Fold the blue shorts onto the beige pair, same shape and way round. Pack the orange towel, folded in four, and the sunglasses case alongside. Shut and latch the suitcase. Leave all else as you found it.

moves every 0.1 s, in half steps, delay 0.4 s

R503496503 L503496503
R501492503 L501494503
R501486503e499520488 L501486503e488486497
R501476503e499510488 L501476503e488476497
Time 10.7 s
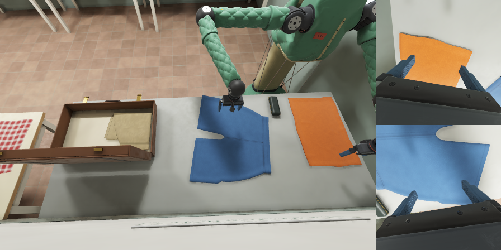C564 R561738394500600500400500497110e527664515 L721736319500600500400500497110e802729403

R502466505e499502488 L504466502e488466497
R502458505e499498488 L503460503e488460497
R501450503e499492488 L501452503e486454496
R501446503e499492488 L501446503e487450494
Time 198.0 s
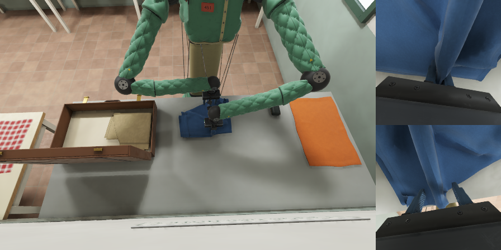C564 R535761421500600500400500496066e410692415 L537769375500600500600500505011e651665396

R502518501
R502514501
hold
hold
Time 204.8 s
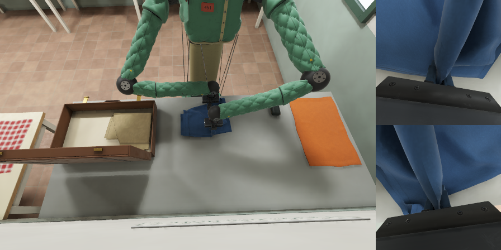C564 R535769420500600501400500496008e411695417 L537769375500600500600500505010e651664396

R500444500 L499444502
R499444502 L500444500
R501446503 L501446503
R501446503 L501446503
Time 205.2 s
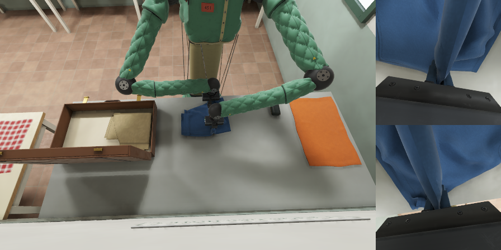C564 R535760421500600501400500496008e410692415 L537760376500600500600500505010e653660395

R501444503 L499446502
R501444503e502474481 L500444500e501470492
R502446501e502472481 L501446503e501468492
R501444503e501474483 L501446503
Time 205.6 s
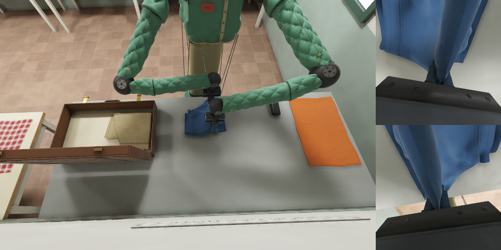C564 R535749420500600500400500496008e410688412 L537748375500600500600500505010e655654394

R499446502 L501446503
R501446503 L501446503
R501448503 L499448502
R501456503 L499456502
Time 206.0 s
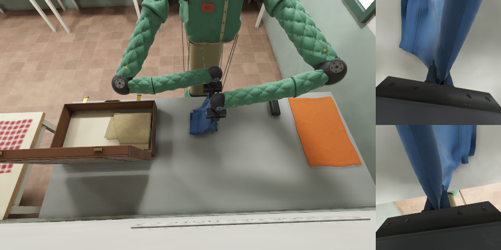C564 R535737420500600500400500496008e410683409 L537737375500600500600500505010e657647393

R501466503 L501466503
R499476502 L501476503
R501488503 L499486502
R501494503
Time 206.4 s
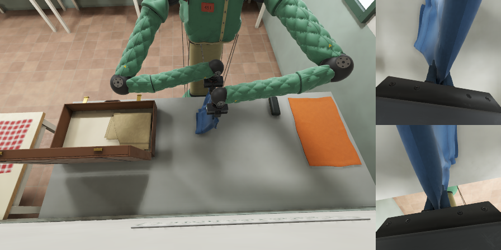C564 R535726420500600501400500496008e411679406 L537726375500600500600500505010e658641392

hold
hold
L501498503
hold
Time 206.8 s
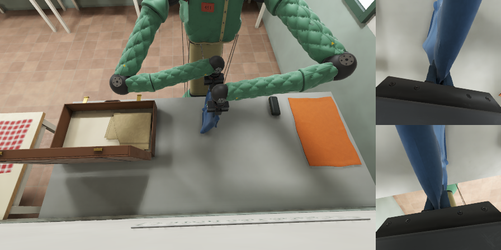C564 R535722420500600501400500496008e412678405 L537722376500600500600500505010e658640392

hold
hold
hold
hold
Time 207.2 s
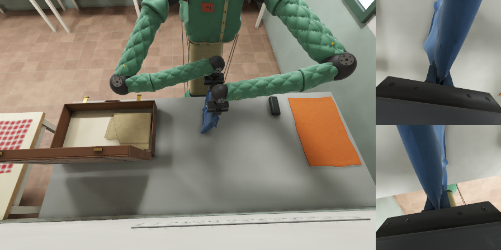C564 R535722420500600501400500496008e412678405 L537722375500600500600500505010e658640392

hold
hold
R499496502 L499494502
R497484501498496499500 L500484500500498500500
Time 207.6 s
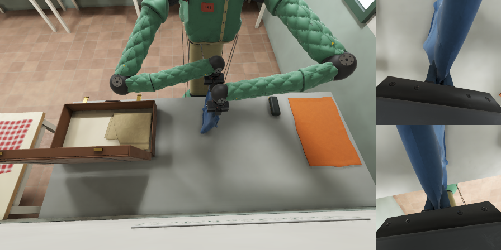C564 R535722420500600501400500496008e412678405 L537722375500600500600500505010e658640392

R495470498498494499500 L503470497500494500500
R489452495499490502500 L504452495500490500500
R484438491499488502500e485452484 L503438493498488499500
R480434486500484500500 L503430488498486499500
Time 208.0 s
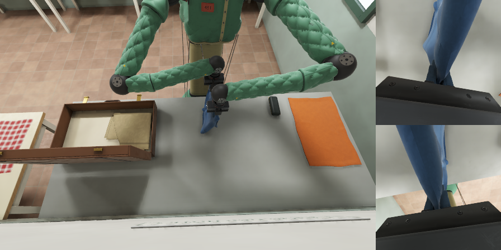C564 R535721420500600501400500495008e411677405 L537722375500600500600500505010e658639392

R477434483500482500500 L503432488500482500500e503466497
R473440481500480500500 L501442487500480500495
R472450479499478502500 L500448485500478500500
R471458476499478502500 L500456485500476500500
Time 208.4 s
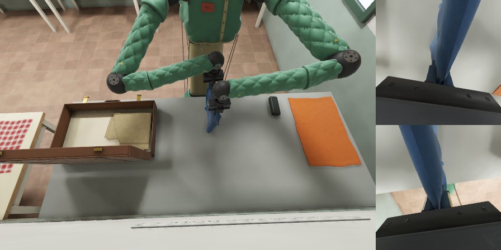C564 R532711418500600500401500487008e408668402 L537711373500600500599500513010e660634392

R470462473500476500500 L503462484500476500500
R469464471500476500500 L504466482500476500500
R468468468500476500500 L502468481500476500500
R467472465500476500500 L501470483500476500500
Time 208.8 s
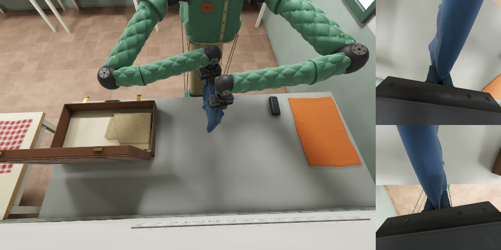C564 R526699413500600500404500472008e402659402 L538699370500600500596500528009e661628392

R467472465497476501500 L501472483498476499500
R467474465497476501500 L503476484498476499500
R467478465500478500500 L502480486500476500500
R470482464500478500500 L502482486500478500500e491496496
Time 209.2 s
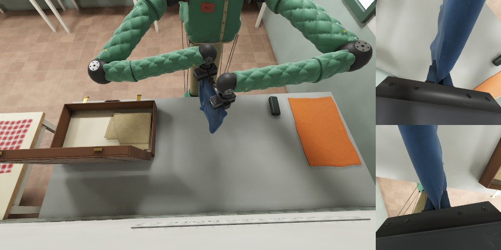C564 R518692406500600500411500455008e393651406 L538692365500600500589500545009e661625392

R473484463499476502500 L500482487499478502500e489496495
R473484463499476502500 L499484488499476502500e489498495
R471484463500476500500 L499486488500474500500e488502492
R472482461498476499500e481486513 L495482487500476500500
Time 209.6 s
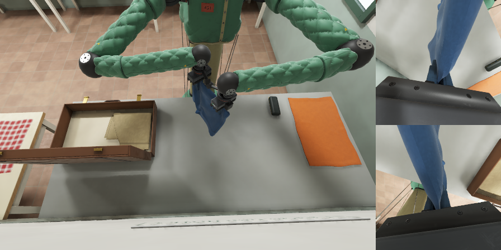C564 R511688398500600500420500440008e386645411 L538688361500600500579500561009e660623391

R470486460500476500500 L494486489500476500500
R473482457500476500500 L494482489498476499500
R473488459500476500500 L494488489500476500500
R473488457497476501500 L494488489499476502500
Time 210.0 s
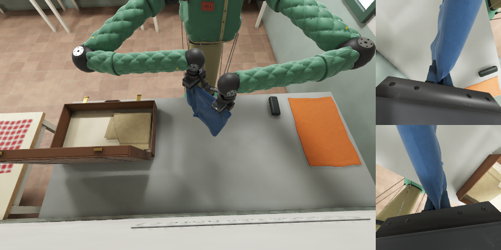C564 R504685389500600500433500426008e381642414 L537685358500600500567500574009e659622391

R475488458497476501500 L492490490499476502500
R476490456499476502500 L492492490500476500500
R474492455500476500500 L492494488500476500500
R474494455500478500500 L491494487498476499500
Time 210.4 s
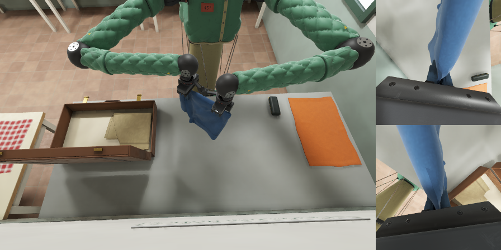C564 R497682379500600500447500415008e378639417 L535682355500600500553500585009e657621390

R477496454498478499500 L490496489500476500500
R480496453497476501500e505494494 L490496489500476500500
R481496454499476502500 L488496488500476500500
R480494451500476500500 L486496487499476502500
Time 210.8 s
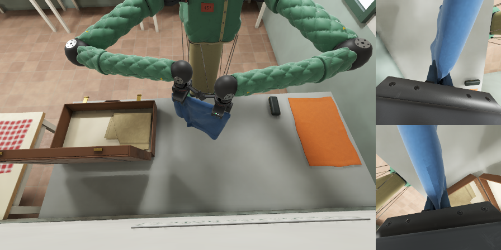C564 R491681368500600500464500407008e376638419 L533682352500600500536500593009e654621388

R480496451498476499500 L486496487499478502500
R481496454498478499500 L487496490498478499500e473498488
R486496463499482502500e513502486 L488496492498480499500
R489494471499484502500e513494486 L490494493500484500500e477506492
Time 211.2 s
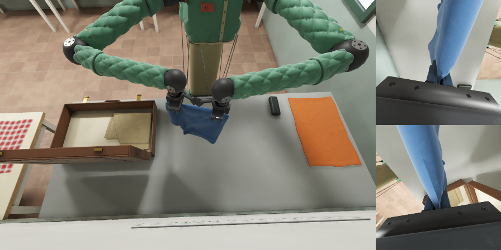C564 R486681358500600500481500402008e376636419 L530681348500600500519500598008e650621387

R494492480498490499500 L495494496500490500500
R499498493
R503494499500498500500
hold
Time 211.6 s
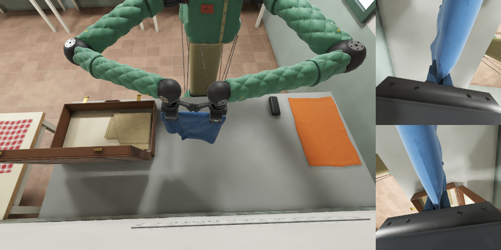C564 R482681348500600500496500400008e377635417 L526681345500600500503500600008e647620385

hold
R501496503
hold
hold
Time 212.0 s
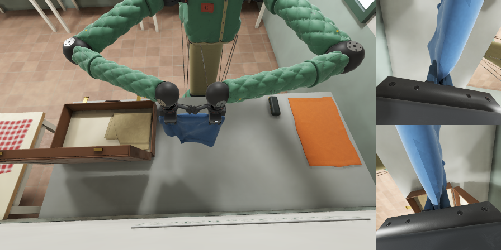C564 R481681345500600500500500400008e377635417 L526681345500600500501500600008e646620385

hold
R503494503
hold
hold
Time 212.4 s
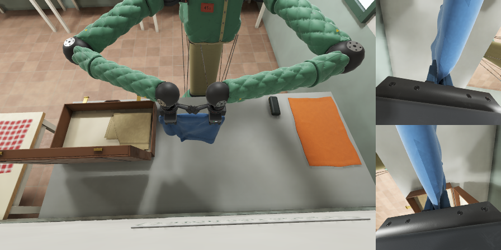C564 R481681345500600500500500400008e377635417 L526682345500600500501500600008e646620385

L503496503
R501496503 B500499500
B500495500
B500490500
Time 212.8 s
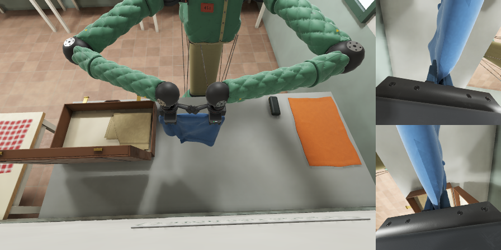C564 R481681345500600500500500400008e377635417 L526681345500600500501500600008e646620385

B500484500
B500479500
B500474500
B500468500
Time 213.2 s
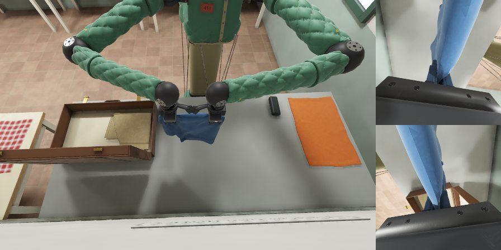C564 R480681345500600500500500400008e374635418 L525681345500600500501500600008e644620385

B500462501
B500460501
B500455500
B500453500
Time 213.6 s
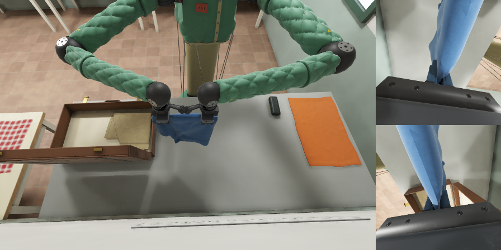C564 R469681345500600500500500400008e363635417 L515681345500600500501500600008e632620385

B500451500
B500448500
B500446500
B500447500
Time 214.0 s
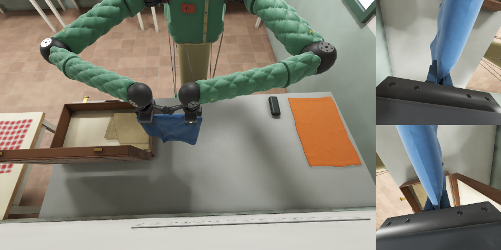C564 R451681345500600500500500400008e344635417 L496681344500600500501500600008e613620385

B500447500
B500446500
B500449500
B500451500
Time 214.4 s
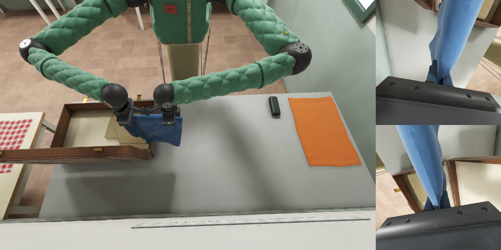C564 R428681344500600500500500400008e321635416 L473681344500600500500500600008e591620384

B500454500
B500457500
B500461501
B500465501
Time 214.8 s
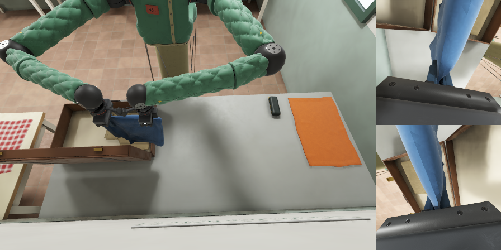C564 R405681344500600500500500400008e299635415 L450681344500600500500500600008e568620384

B500470500
B500476500
B500481500
B500486500
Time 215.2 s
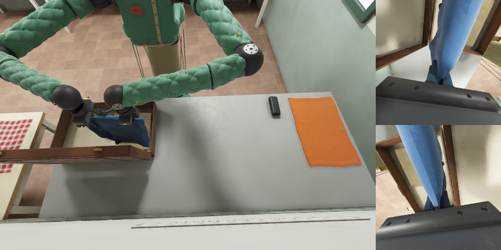C564 R387681344500600500500500400008e281635415 L432681343500600500500500600008e551620384

B500492500
hold
hold
hold
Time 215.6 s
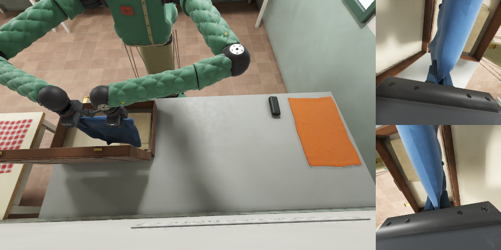C564 R377681343500600500500500400008e273635414 L422681343500600500500500600008e543620384

hold
hold
hold
hold
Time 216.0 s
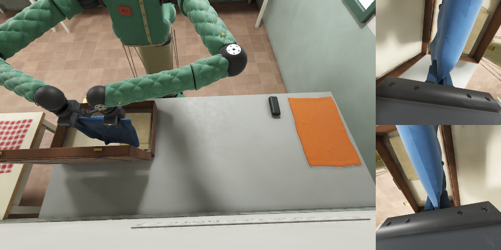C564 R376681343500600500500500400008e272635415 L421681343500600500500500600008e541620384

hold
hold
hold
hold
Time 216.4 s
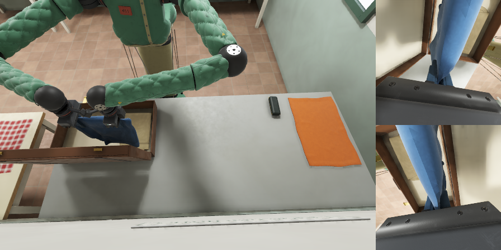C564 R375681343500600500500500400008e271635415 L421681343500600500500500600008e541620384

hold
R501498503 L501498503
R501504503497500501500 L501504503497500501500
R500510504494500499500 L501510503494500499500
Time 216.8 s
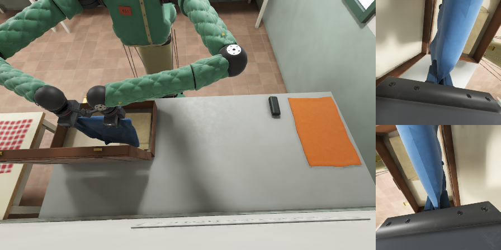C564 R376681343500600500500500400008e272635415 L421681343500600500500500600008e541620384

R500520504489500499500 L500520504489500499500
R500530504485500500500 L498528505485500500500
R499538506482500501500 L498536504482500501500
R499540506480500500500 L498540505481500502500
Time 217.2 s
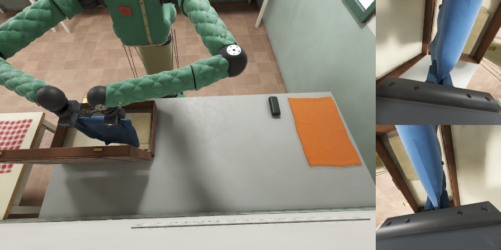C564 R376683343500600498500498400008e271636416 L421683343500600498500502600008e541621384

R499540506480500500500 L499544506479500502500
R499542506480500500500 L499542506480498500500e490522498
R499542508483498499500 L499540508483498499500e488520497
R499544508485498500500 L498542510485500500500e490526498
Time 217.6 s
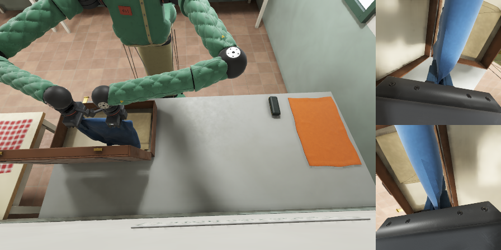C564 R375691344500599485500485401008e268640420 L420691344500599486501514599008e542624384

R499542511487500500500 L499544511487500500500e494530499
R501542512487500500500 L500542509487500500500e494528499
R502538514489500499500 L502540514488500501500
R502538521491500500500 L502538521491500500500
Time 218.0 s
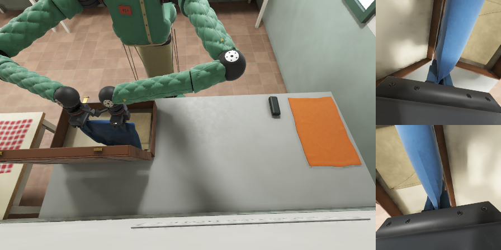C564 R374701345500596473500473404008e265644424 L419701345501596473500527596008e542628384

R502536525493500501500 L502536525494500499500
R502534529494500499500 L502534529496500500500
R501532531e499512508 L503532532496500500500
R502534534496500500500 L503534532496500500500
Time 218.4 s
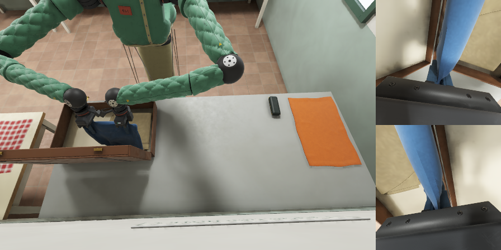C564 R374711348500594465500465406008e264649428 L419711347500594465500535594008e542634385

R502528529 L502530529
R504524526 L503526528497500501500
R502518519 L502518521
R502512514498500499500 L502512514
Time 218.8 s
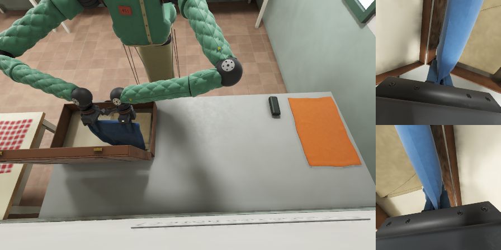C564 R374720354500592462500462408008e262651431 L419719354500593462500538593008e541639385

R502502510 Le495500498
R502498505
hold
hold
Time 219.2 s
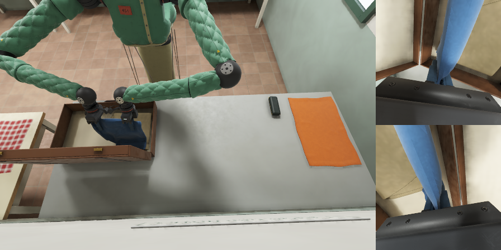C564 R374725358500592461499461408008e262654433 L419724358500592461500539592008e541643386

hold
hold
hold
hold
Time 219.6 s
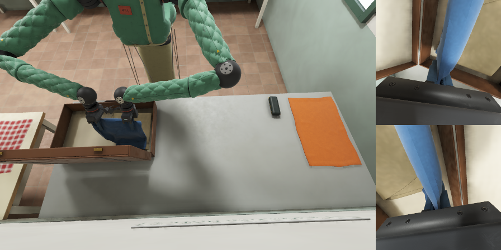C564 R374725359500592461499461408008e261654433 L419725358500592461500539592008e541642386

hold
hold
R503498499497500501500 L503500499497500501500
R502500495 L502502495496500500500
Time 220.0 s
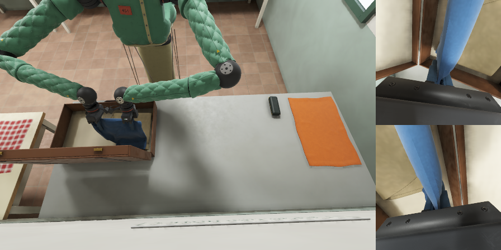C564 R374725359500592461499461408008e261654433 L419725358500592461500539592008e541642386

R503504493495500502500 L504506491494500499500
R505508489493500501500 L505508489494500499500
R505512489493500501500 L505512489493500501500
R504514491493500501500 L502514490493500501500
R504516495493500501500 L502518495493500501500
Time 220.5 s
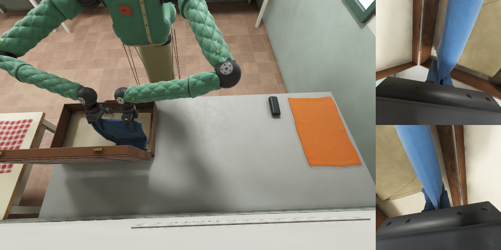C564 R374725357500592460499460408008e262655433 L419725357500592460501540592008e541643386

R503518497494498499500 L503518497494500499500
R503516499496498500500 L504516500494500499500
R502512501496500500500 L501514503
R500510509 L500510509497500501500
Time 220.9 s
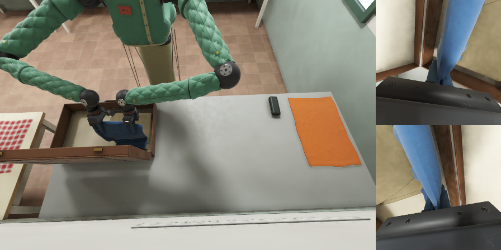C564 R375729355499590456500456410008e263657432 L420729354500590456500544590008e541645386

R501508516 L501506516
R502504521 L503504521
R500500524 L502504525
R501498522 L501502522
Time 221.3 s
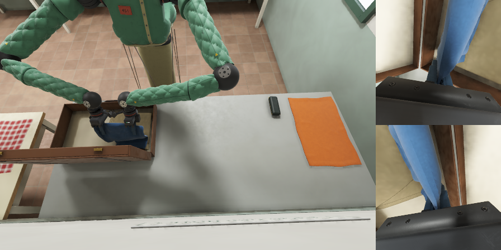C564 R375733354500588453500453412008e263659433 L420733354500588453501547588008e540648387

R501498516 L501498516
R502498510
hold
L501498503
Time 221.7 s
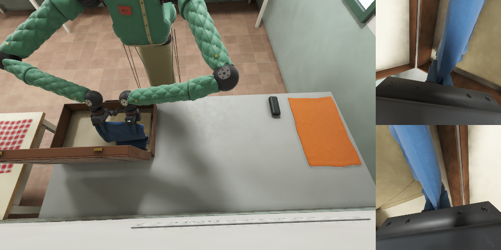C564 R375735359500588453500453412008e262660435 L420735358500588453501547588008e541650387

hold
hold
hold
hold
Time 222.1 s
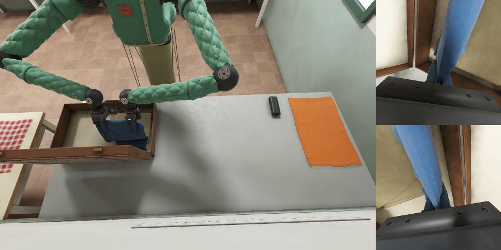C564 R375735360500588453500453412008e262660435 L420735359500588453501547588008e541650387

R502498505 L502498505
R502502510 L501502512e493500497
R501504516 L501504518
R501506522e500500500 L501506522
R502508525 L501510527500498500500
R503510528500500500500 L500512529
R503510528 L501510527
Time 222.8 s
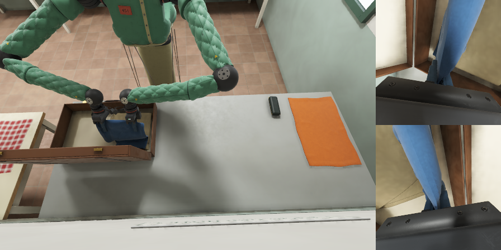C564 R375736361500588453500453412008e262661436 L420736361500588453501547588008e540650387

R501512527 L503512528
R500512529 L503514528
R502512529 L501512527
R502512529 L500512529
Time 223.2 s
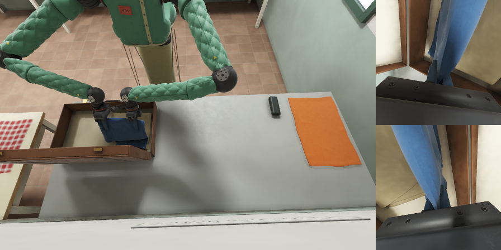C564 R375738366500588453500453412008e261661438 L419738366500588453500547588008e540653388

R501514527 L501514527
R500512524 L502512525
R501510522 L501510522
R503506517 L501508518e495502498
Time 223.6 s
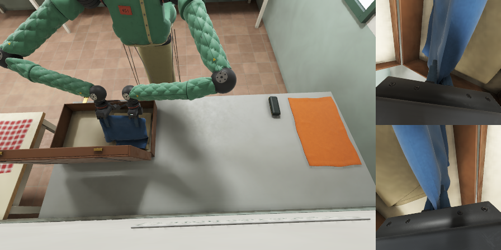C564 R375741372500588453500453412008e260663440 L419742372500588453500547588008e539656388

R503504512 L501504512e495500498
L502500505
hold
hold
